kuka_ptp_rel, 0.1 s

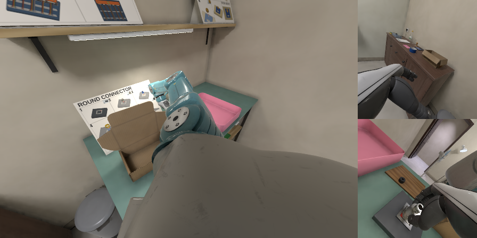R joints 62 84 -88 42 -68 104 -2, 185 -679 64, -4 1 -100, -70 71 4, 24, tips 16 28 124, 24 68 125, 6 67 125. L joints -11 17 8 144 32 -63 65, 415 194 145, 38 -77 -52, -86 -50 11, 96, tips 15 12 123, 21 -106 124, 4 -106 125. Torso joints 278. Base. Head -86 39. Camera 86 -84 564, 6 -77 -63, -100 -8 0

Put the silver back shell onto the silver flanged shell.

R: PTP_REL {A1 -2.52, A2 -3.20, A3 0.87, A4 -9.99, A5 5.75, A6 2.48, A7 3.01}
R: GRIP(8.9)
